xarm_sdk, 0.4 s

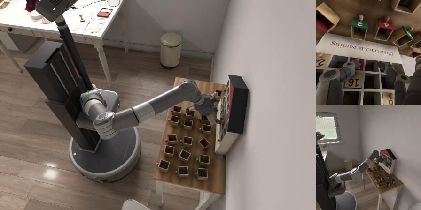R 787 35 125, 62 15 -77, -23 97 0, 51, tips 0 -38 176, 30 125 157, 0 36 178, -30 125 157. Base. Camera 628 -616 1050, -14 56 -81, 97 24 -1
arm.set_servo_cartesian([787.4, 35.1, 124.9, 179.6, 39.7, -166.7])
arm.set_gripper_position(282)
arm.move_thumb(0.0, -38.0, 175.9)
arm.move_index(30.3, 124.8, 156.6)
arm.move_middle(0.0, 35.8, 178.4)
arm.move_ring(-30.3, 124.6, 157.0)
base.move(0.0, 0.0, 0.0)

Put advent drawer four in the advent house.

arm.set_servo_cartesian([735.6, 50.8, 93.5, 177.8, 39.7, -169.0])
arm.set_gripper_position(286)
arm.move_thumb(0.0, -38.1, 176.1)
arm.move_index(30.3, 124.9, 156.5)
arm.move_middle(0.0, 36.0, 178.3)
arm.move_ring(-30.3, 124.5, 157.7)
base.move(0.1, 0.0, 0.0)
